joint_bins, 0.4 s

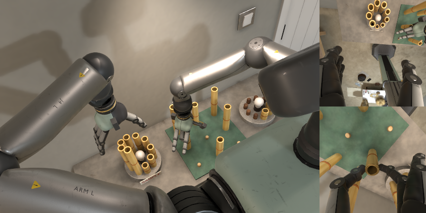R joints 82 1 -111 72 -67 -2 32, 521 30 963, 0 1 -100, -64 77 1, 26, tips 0 -24 145, 23 91 138, 0 19 146, -23 94 137. L joints 147 49 -133 123 -75 31 -116, 439 284 1293, 0 0 -100, 0 -100 0, 126, tips 0 76 145, 23 -74 147, 0 -74 147, -23 -74 147. Torso joints 932. Base. Camera -39 272 1953, 60 -17 -78, -44 -89 -15

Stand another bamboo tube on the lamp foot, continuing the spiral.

148 153 140 154 112 136 127 22 128 128 128 128 126 129 128 128 128 128 123 131 128 128 128 128 128 128 128 255 128 128 128 128 128 128 128 128 128 128 128 128 128 128 128 128
